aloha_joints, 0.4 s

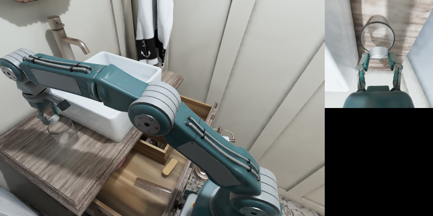R joints -11 45 45 0 84 0, 672 128 370, 9 1 -100, -19 98 0, 37. Camera 159 283 803, 34 -62 -70, -87 -50 2
[-0.193, 0.794, 0.788, -0.003, 1.464, -0.002, 0.52]

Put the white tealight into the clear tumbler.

[-0.191, 0.778, 0.841, -0.003, 1.426, -0.004, 0.39]
